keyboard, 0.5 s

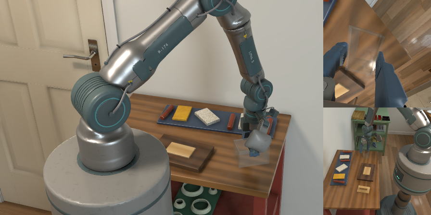R 233 1105 1418, 0 100 0, 15 0 -99, 70. Camera 1165, -4 54 84, 100 7 0

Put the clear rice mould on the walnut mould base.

> a83 r34 w15 e11 x2
